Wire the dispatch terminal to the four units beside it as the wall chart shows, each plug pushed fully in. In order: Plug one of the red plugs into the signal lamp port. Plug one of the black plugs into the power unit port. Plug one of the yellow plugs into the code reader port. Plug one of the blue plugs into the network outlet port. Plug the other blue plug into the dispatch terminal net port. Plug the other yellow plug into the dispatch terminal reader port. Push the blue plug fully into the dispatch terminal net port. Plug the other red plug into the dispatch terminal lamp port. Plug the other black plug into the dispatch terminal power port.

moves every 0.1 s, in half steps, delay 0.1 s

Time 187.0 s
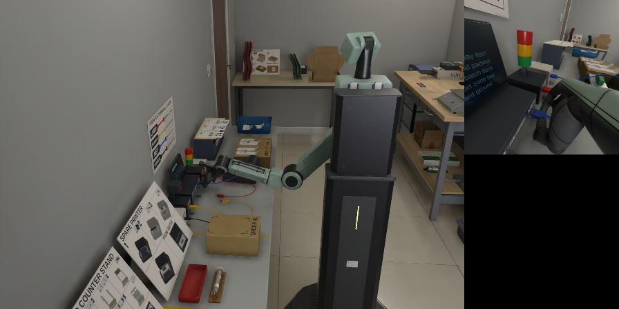C524 R457757740453588508509495600002t521541628i525571631m508553577r487550568e568720684

hold
R488496500
R486496499
R486498499
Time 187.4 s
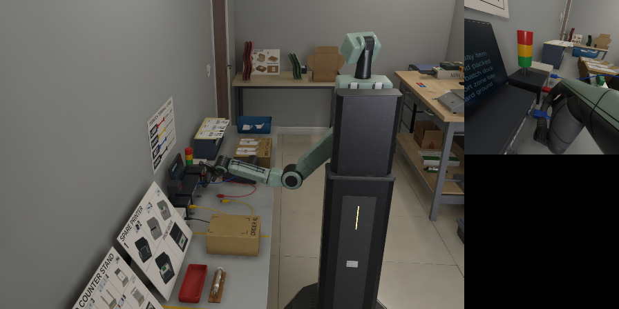C524 R457757740453588508509496600002t521541628i525571631m508554576r486552567e567720684

R486498499
R484496500
hold
R482500501
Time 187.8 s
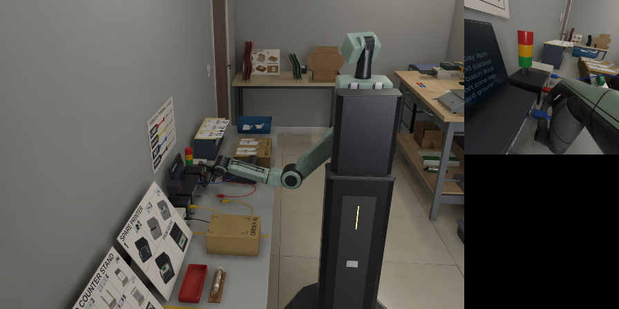C524 R456757740453588508509496600002t519541628i525571631m508554576r486552567e567720684

hold
R482496501
R482494501
R479496500
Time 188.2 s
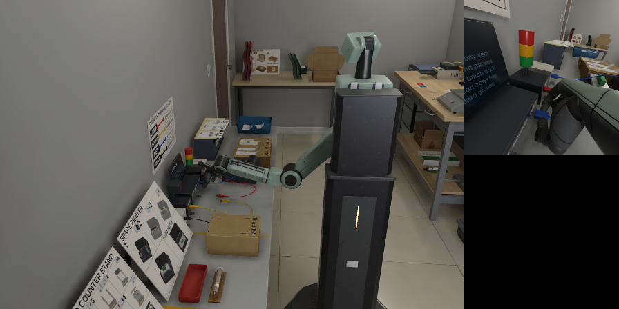C524 R455757740453588508509496600002t519541628i525571631m508554576r486552567e566719684

hold
hold
R490496499
R496498500
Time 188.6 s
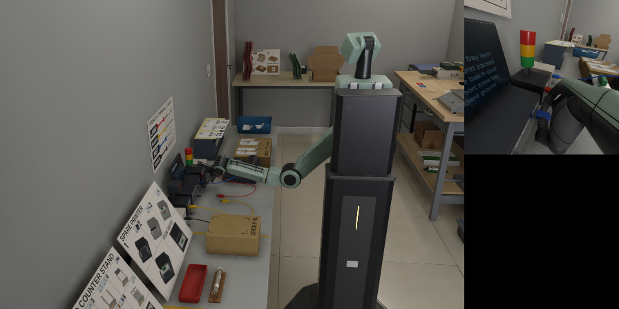C524 R455757740453588508509495600002t519541628i525571631m508554576r486552567e566719684

R498498501
R502498499
R502498499
hold
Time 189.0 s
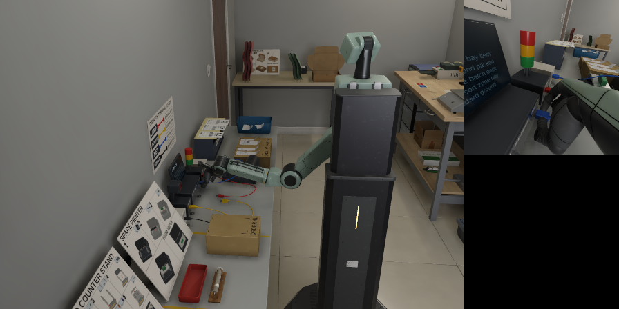C524 R455757740453588508508495600002t520541628i525570631m508554576r486552567e567719684

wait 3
R501498502
hold
hold
Rt503516492i502485491
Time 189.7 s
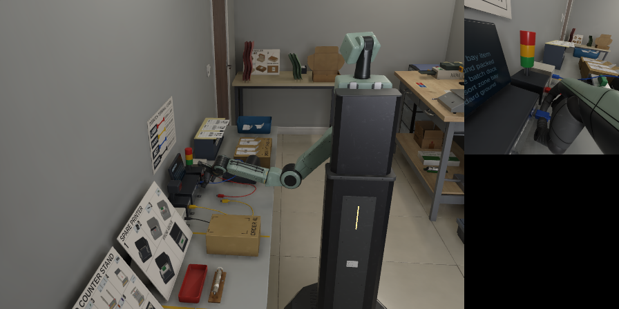C524 R455757740453588508508495600002t520541628i525570631m508554576r486552567e567719684

Rt501505498i500494498
Rt500499500i501500500
Ri501501500
Rt501499500
Ri500501500
Rt500499500
R504500500i499501499
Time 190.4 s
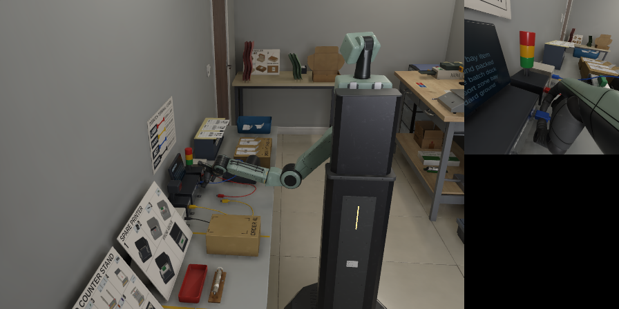C524 R455757741453588508508495600005t520538629i525572631m508554576r486552567e567719684

R509500500t500500499
R506500499
hold
hold
